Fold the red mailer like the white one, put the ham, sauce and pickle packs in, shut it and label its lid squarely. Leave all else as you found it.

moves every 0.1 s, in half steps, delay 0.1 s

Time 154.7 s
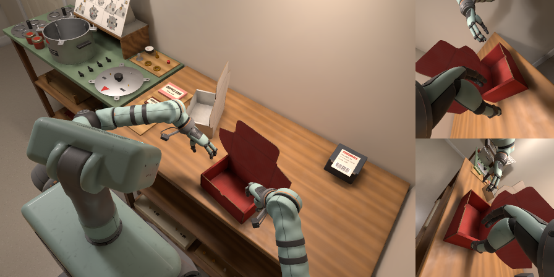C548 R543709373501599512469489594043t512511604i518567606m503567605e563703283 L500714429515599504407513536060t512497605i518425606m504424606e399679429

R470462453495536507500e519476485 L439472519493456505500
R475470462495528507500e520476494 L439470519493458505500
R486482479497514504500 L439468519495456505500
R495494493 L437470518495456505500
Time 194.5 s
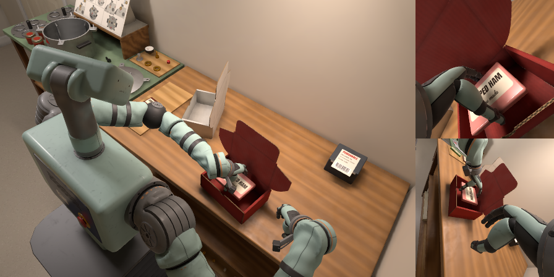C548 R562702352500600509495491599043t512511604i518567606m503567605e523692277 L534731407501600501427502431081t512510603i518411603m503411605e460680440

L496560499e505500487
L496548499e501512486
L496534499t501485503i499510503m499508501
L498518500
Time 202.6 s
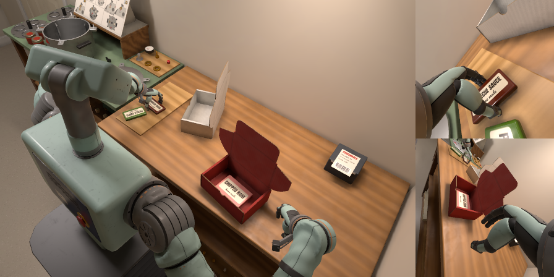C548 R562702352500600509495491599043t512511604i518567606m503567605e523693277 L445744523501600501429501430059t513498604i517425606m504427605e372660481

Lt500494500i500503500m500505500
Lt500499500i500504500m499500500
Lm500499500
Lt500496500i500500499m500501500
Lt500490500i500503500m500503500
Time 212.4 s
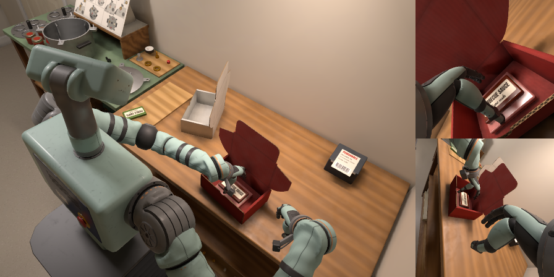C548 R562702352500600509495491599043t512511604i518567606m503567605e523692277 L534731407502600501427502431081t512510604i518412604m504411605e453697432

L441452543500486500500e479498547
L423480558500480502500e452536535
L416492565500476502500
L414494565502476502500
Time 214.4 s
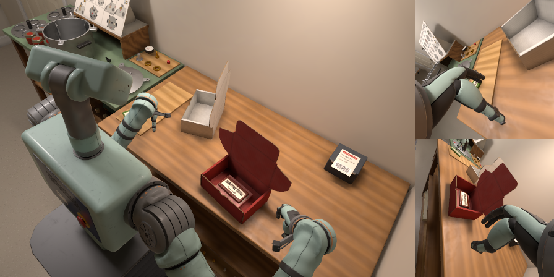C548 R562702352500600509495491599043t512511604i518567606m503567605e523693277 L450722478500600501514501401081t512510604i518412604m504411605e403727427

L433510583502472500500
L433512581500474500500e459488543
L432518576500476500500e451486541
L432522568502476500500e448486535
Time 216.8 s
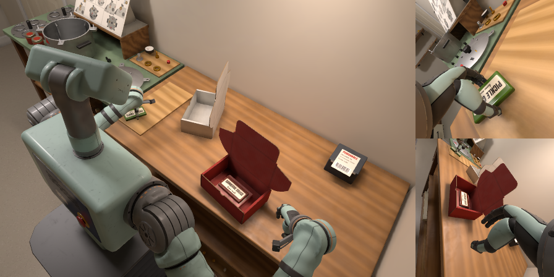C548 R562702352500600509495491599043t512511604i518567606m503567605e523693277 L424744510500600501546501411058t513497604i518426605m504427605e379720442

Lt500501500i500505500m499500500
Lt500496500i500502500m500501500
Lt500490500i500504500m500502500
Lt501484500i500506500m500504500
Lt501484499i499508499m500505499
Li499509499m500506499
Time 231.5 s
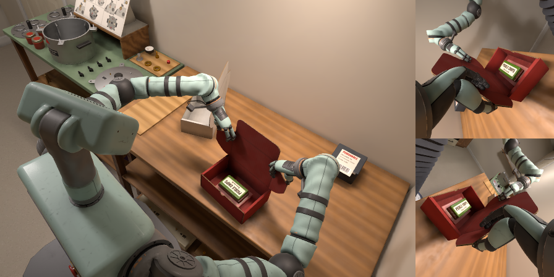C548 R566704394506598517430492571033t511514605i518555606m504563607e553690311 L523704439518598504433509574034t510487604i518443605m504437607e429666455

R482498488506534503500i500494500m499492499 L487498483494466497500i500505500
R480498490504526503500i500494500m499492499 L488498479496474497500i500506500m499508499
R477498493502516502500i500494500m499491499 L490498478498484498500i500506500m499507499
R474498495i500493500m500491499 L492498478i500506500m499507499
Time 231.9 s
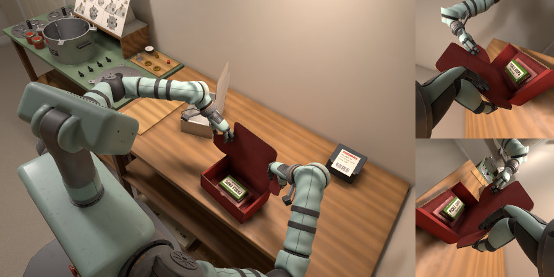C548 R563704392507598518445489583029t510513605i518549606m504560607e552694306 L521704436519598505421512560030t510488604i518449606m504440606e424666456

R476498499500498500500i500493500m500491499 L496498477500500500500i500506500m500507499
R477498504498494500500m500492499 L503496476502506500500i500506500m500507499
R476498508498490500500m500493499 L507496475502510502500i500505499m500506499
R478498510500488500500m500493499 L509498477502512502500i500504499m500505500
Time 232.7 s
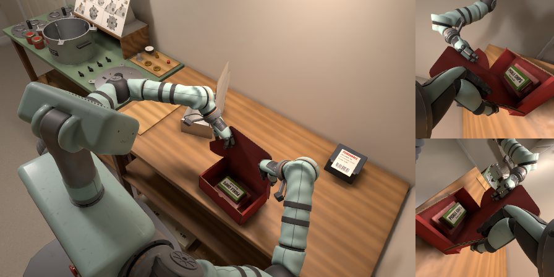C548 R555704395506598517436491576020t511509605i517539605m503544605e551695308 L524705428518598505427510568023t511492604i518458605m503455605e428666455

Rt503527494i498488494m500495497 L499496496500502500500t503482498i499506497m500501498
Ri499492496 Lt503475496i499511495m500503497
Rt502519495i499494497m500496499 Lt503475495i499511495m500504498
Rt502519495i499493496m500495499 Lt502479495i499508497m500506499
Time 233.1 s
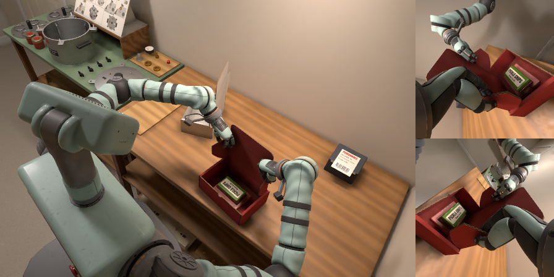C548 R555704395506598517436491576001t512522603i517532601m503540602e551694309 L524705428518598504428510569006t513480604i517466602m503458603e429666455

Li499506497m500505499
Lt501484495i499509495m501505499
Ri499492495 Lt502483495m501505499
R494498501505500495500 L499498494505500495500t502482495
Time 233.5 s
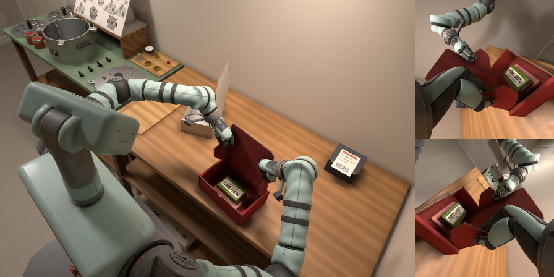C548 R555704395506598517436491576000t512523604i517532602m503537602e551694309 L524705428518598504428510569000t513477603i517467602m504463602e429666455

R489500502508500491500 L500500490510500492500t502481494m500504499
R485500501510500490500m501499500 L500500490510500490500
R485502501510500490500 L502502490510502490500
R486502497510500490500e481526494 L498502489510502490500
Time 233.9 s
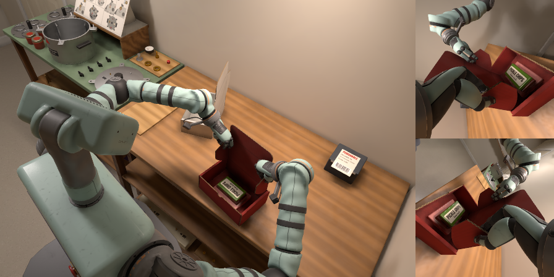C548 R553705396513596523436490576000t512522604i517533602m504536602e549697307 L524705426524596511429510569000t514477604i517467602m504465603e428667455

R487504493511500488500 L492504490511500488500e485504503
R483508491516500483500 L486508487516500483500
R478510486521498478500 L481510482519500477500
R475514481523498474500 L478514479523500474500
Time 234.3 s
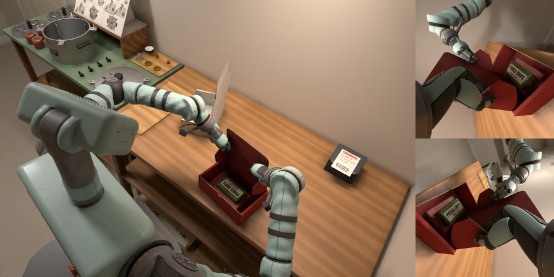C548 R551706394524591533435490575000t513522604i517533602m504535602e545703304 L523706424535592521430510571000t514477604i517467602m504466602e424668455

R475518481528500471500 L478518479526502470500
R473522480530500469500 L478522477529502467500
R475526481531498467500e406562457 L478526479531500465500
R479530482529498467500e402554458 L479530484529500467500t500481494m500501500
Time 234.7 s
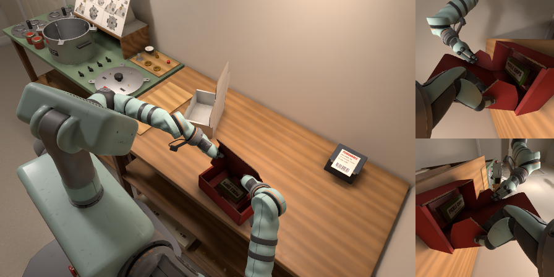C548 R546710389544572553432489572000t513522604i517533602m504535602e527718292 L518711420556572540433511574000t514477604i517467602m504466602e413683452

R483534482527500469500 L480532486529500469500
R491538486526500470500 L483536491528500471500
R494540489526500472500 L489538494526500472500
R495540493523500474500 L493540497524500472500
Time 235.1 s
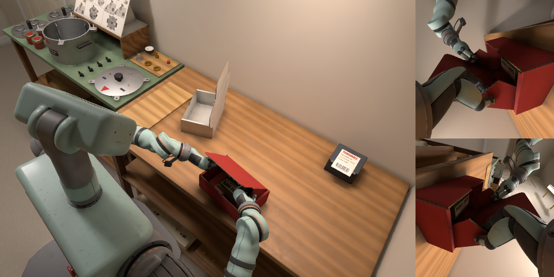C548 R544716387557551565430490570000t513523604i517533602m504536602e513724285 L515717418569552551435511576000t514477604i517466602m505465603e405696445

R497540495523500474500e451508468 L496538497523500474500
R498536498521500476500e467502471 L498534498521498478500
R500528498516500481500i498490494m500499499e487498475 L498528498518498481500
R500516498510500490500 L498514498
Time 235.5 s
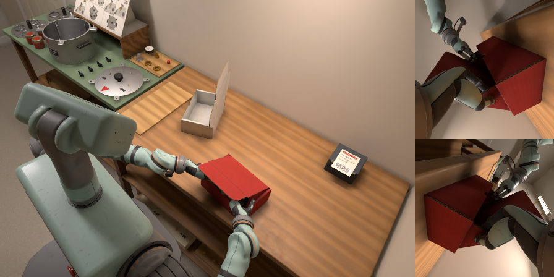C548 R543724386564529571428491569000t512523604i517533602m504536602e502726277 L514724418576529558437510577000t513476604i517466602m505465603e397710432

L500504500505500497500
Li498510494m499503498
L500498500500500500500
Rt501513497i498492496 Lt500486497i499507496m500502499
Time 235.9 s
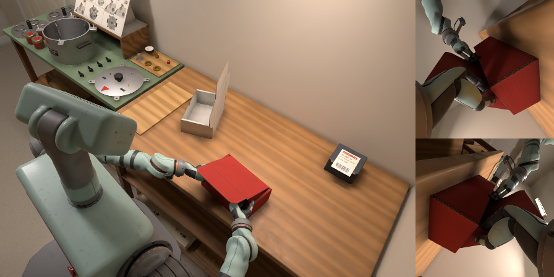C548 R543725386565525572428491569000t512523604i517533602m504536602e502726275 L514725418577525559437509577000t513477604i517467602m503465603e396713428

Rt500504499i499497499m500499500 Lt500495499i499502499m501501500
Rt500499500i500501500m500501500 Lt500500499i500499500m501500500
Rt500499500m500502500 Lt500501500i500499501m501499500
Rt500499500i501501501m500503500 Lt500501500i501498501m501498500
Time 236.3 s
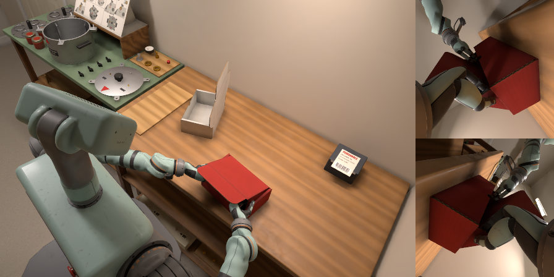C548 R543725386565525572428491568001t512522604i517534602m504537602e502726275 L514725418577525559437509577001t513478604i517465602m504464604e396713428

Rt500498500i501502501m500503500 Lt500502500i500498501m500497500
Rt501495500i501508501m500508501 Lt500504499i500493501m501492500
Rt501490500i501519502m500516502 Lt500510500i500481502m501484501
Rt501487500i501524502m500518502 Lt500511500i500479502m500482501
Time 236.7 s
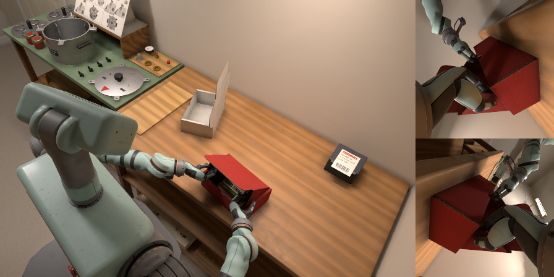C548 R544725386565525572428491568015t512516604i518542604m504546603e502726275 L514726418577525559437509577014t513483604i517458605m505456604e396713428

Rt500485500i500523502m500524502 Lt500506501i501482501m499486501
Rt500484500i499524500m499523501 Lt500500501i501489500m498490501
Rt500485500i499523500m499520501 Lt500496500
Rt500483496i500522499m500520500 Lt500495500i500497499m499496500
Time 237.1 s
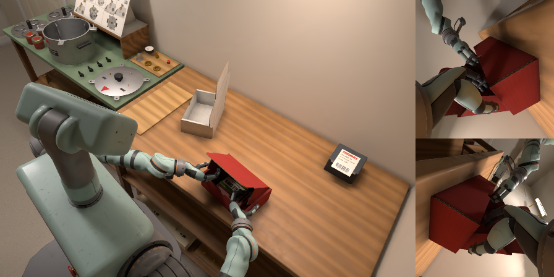C548 R544725386565525572428491568063t512498605i518573606m504573605e502726275 L514726418577525559437509577035t513488605i518440606m504440605e396713428

Rt500486495m500516500 Lt500495500m500498500
Rt500492497i500508499
Rt501498500i500504499
Rt501502502m500502500
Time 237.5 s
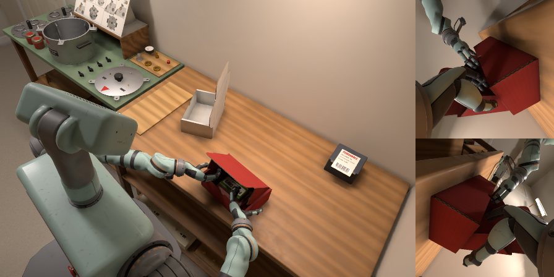C548 R544725386565525572428491568080t513485601i518589604m504589605e502726275 L514726418577525559437509577032t513483605i518438605m504438605e396713428

Rt500504502
R498496498 L496496497
R494492489498500502500 L486490497498500502500
R490486480 L476486497
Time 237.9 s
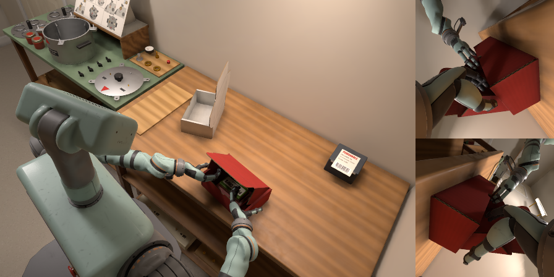C548 R544725386565526572428491568080t513488603i518589604m504590606e502726275 L514725418576526559437509577032t513483605i518438605m504438605e396713428

R491488484 L480490496500500502500
R493492493500500500500 L491492496
R490486488 L485484491
R482474476 L475474483
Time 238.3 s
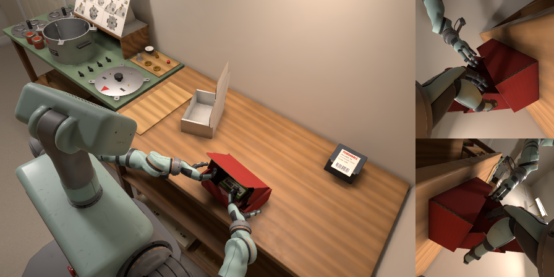C548 R542723383565527571428491569080t513489603i518589604m504590606e500726272 L510723417576527559437509577032t513483605i518438605m504438605e393712429

R480466468 L467468483
R486466458500500500500e486490469 L459468490
R511474445497500504500e507480453 L446474514498500502500
R535482437495500507500e533470443 L440480535493500505500
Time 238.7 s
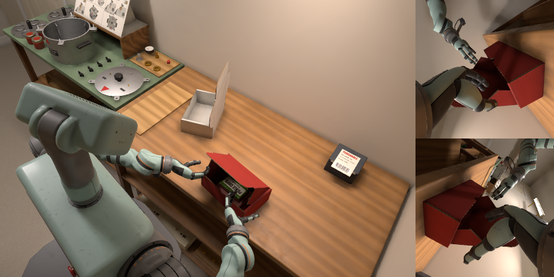C548 R540716373564528571428491569080t513489603i518589604m504590606e499723264 L500717416576528559437509577032t513483605i518438605m504438605e383707431

R538488461492504521500e540478471 L464478517482500500500
R537490489487508534500e544492506 L494474487472500497500
R536492501484510542500e551494522 L506472471467498493500
R536494503483510544500e559490522 L508470467463498493500
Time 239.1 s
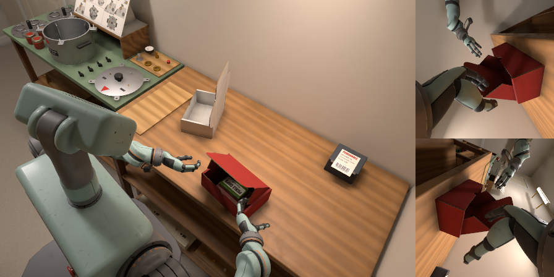C548 R548715368558549564434482573080t513489603i518589604m504590606e509719262 L496712415576538552437525574032t513483605i518438605m504438605e379704432

R534492503485510546500e564484519 L507470467463498493500
R536492501485510546500e566478517 L505470464463498493500
R536494501483510546500 L505468464463498493500
R534494503483510546500 L505470466463498493500
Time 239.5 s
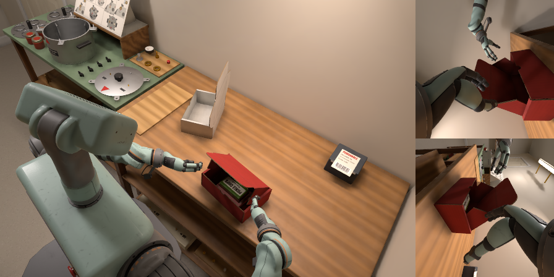C548 R556715368541575553449471581080t513489603i518589604m504590606e524714266 L498706407578548541438549561032t513483605i518438605m504438605e381710426

R533496507483510544500 L506470469463498493500
R531498508483510544500 L508470469463500493500
R529500510485512546500e548472526 L508474469463500493500
R528502514485512546500e543474531 L510474469462498495500
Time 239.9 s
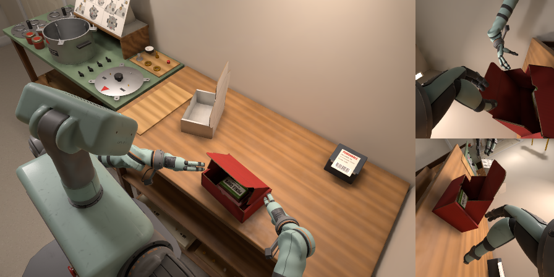C548 R563716370515591540467467588080t513489603i518589604m504590606e536707271 L500701400580554527440567544032t513483605i518438605m504438605e385717418

R526506515483510544500e542474535 L514474470462498495500
R525508519483510544500 L518478473463498493500
R522512523485510544500 L521480476463498493500
R517514526485510544500 L523480476463500493500
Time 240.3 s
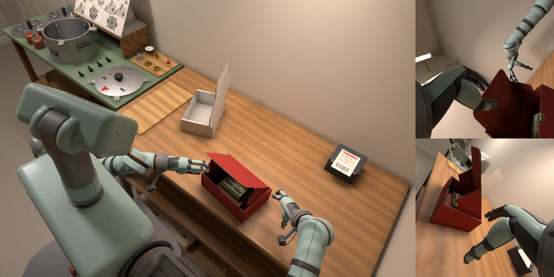C548 R567719373488595529483469594080t513489603i518589604m504590606e543702277 L504697394582556514443579523032t513483605i518438605m504438605e390723410

R514516531483510544500 L525482478463500493500
R512520535483510544500 L527484479463498493500
R509524536483510544500 L531484479463498493500
R509526538483510544500 L532486482463498493500
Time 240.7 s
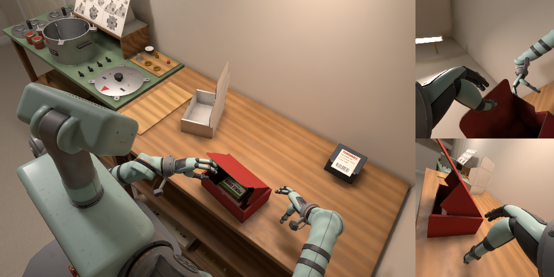C548 R570723380457588519499479598080t513489603i518589604m504590606e549698289 L510693389585553499447585499032t513483605i518438605m504438605e398728398

R506526540484510542500 L534488482463498493500
R502528543486510542500 L534488482465498493500
R484532550487510536500 L532488484467498493500
R467532555488508528500 L529490485469498494500e530498459
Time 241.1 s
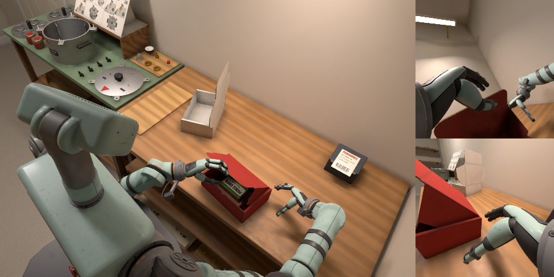C548 R570730390431571513511493599080t513489603i518589604m504590606e551696305 L519691384588546486452584474032t513483605i518438605m504438605e407730384

R462526548493504515500 L523490488473500495500e525496478
R462516535 L516492491480500496500e519496487
R474506517 L507494495490500498500e511498494
R491500504 L500496498496500499500e504500501
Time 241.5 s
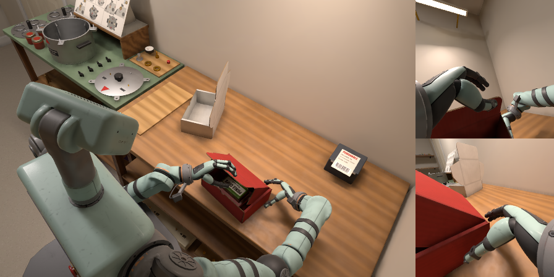C548 R562735399424564511514499599080t513489603i518589604m504590606e548696316 L524689382589540478455579459032t513483605i518438605m504438605e412729377

hold
R498496500
hold
hold
L496498501
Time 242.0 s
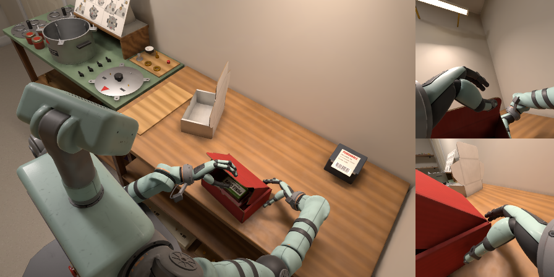C548 R562735399424564512514499599080t513489603i518589604m504590606e547697316 L525689382589539478455579458032t513483605i518438605m504438605e413729377

R498496502
hold
hold
hold
R494498499 L501506504502500498500t500499500
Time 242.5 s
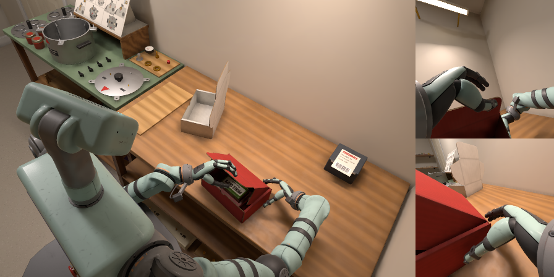C548 R562735399424564512514499599080t513489603i518589604m504590606e547697316 L524689382589539478455579458032t513483605i518438605m504438605e413729377

R490498498 L504514509505500495500t500490498i500505499m500503499
R488498500 L510518512505500495500t500498500i500502500m500502500
R488500500 L513520515503500496500t500494499i500504500m500502500
R488500500 L515520517503500496500t501485496i500510498m500505499
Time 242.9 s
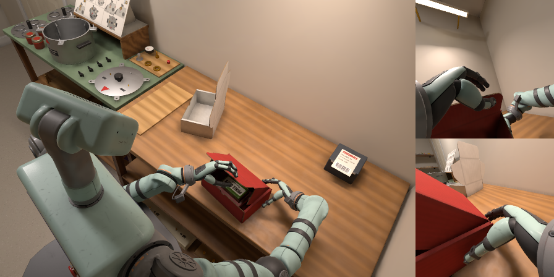C548 R561736399424564512514499599080t513489603i518589604m504590606e547698315 L526692384590538479457581460025t513478604i518441605m504440605e412729380

R488498500500502500500 L513516515503500496500t500498500i500501500m500501500
R490498500 L508510510t500506502i500497501
R490498498 L503504505t499510502
hold
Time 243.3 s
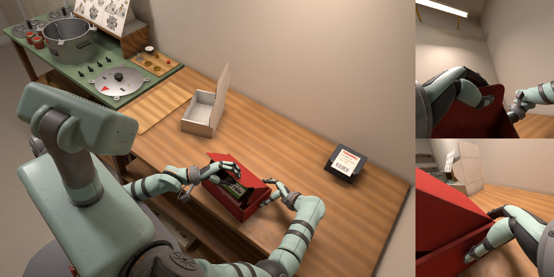C548 R559736399425564512515499599080t513489603i518589604m504590606e546699313 L530697387591536480459582461021t513476604i518443605m504442605e413729384

hold
Lt500501500
L498498500
Lt501494501i500505500m500493501
Lt503480497i500516496m500486500
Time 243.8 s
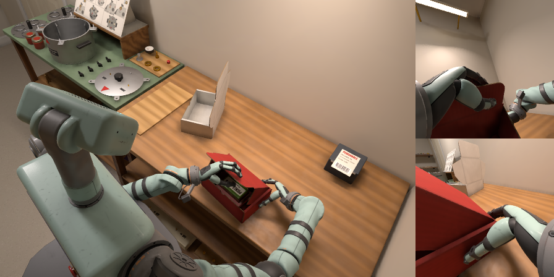C548 R558736399424564512515499599080t513489603i518589604m504590606e546699313 L530697387591536480458582461026t512480604i518441606m504441605e413729384

Lt504472491i500517494m500487500
Lt505472488i499517493
Lt505473485i499516492
Lt505472480i499516492
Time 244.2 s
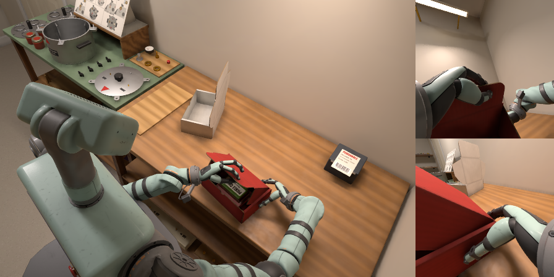C548 R558736399424564512515499599080t513489603i518589604m504590606e546699313 L530697387591536480458582461010t515462601i518452603m504428605e413729384

R496496499 Lt505472478m500499500
L496498501
Lt506476481i503520490
Lt505478483
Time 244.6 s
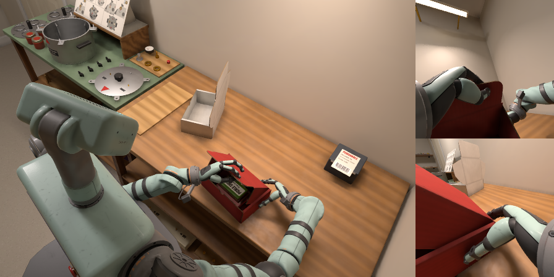C548 R558736399424564512515499599080t513489603i518589604m504590606e546700313 L530697387591536480459582461006t515456599i515448604m504427605e413729384

hold
hold
hold
L491506492515502485500
Rt500501500 L486518487529500469500
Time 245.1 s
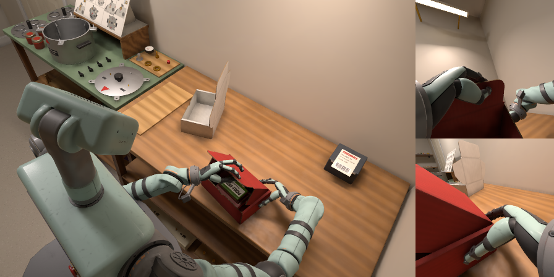C548 R558736399424564512515499599080t513489603i518589604m504590606e546700313 L530697387591536480459582461007t518457599i520448604m504427605e413729384

L486526489532500463500
L488528489531502467500
L496520497525502474500
Rt501502501 L505512505520500480500
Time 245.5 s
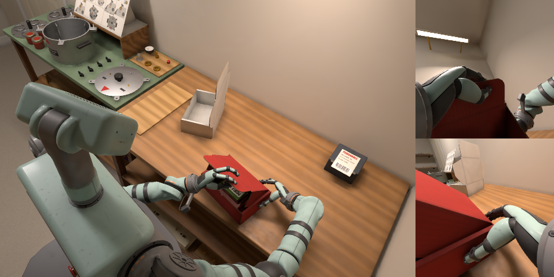C548 R558736399425564512515499599080t512489603i518589604m504590606e546700313 L527701385598516486481597482006t519456598i520448604m504427605e409729387

L509512508518500483500
L507514507515500487500
L507514507510500490500
L508514510505500495500
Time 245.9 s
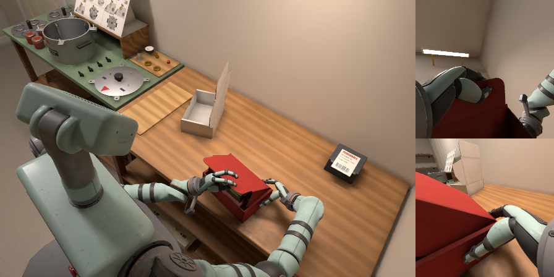C548 R558736399424564512515499599080t512490603i518590604m504590606e546699313 L529704386599504487495600495006t520456598i520447604m504427605e412729391

Ri500496502 L510514512
L514516513
Rt501500500i501493503 L517516516
Ri502491504 L519514518
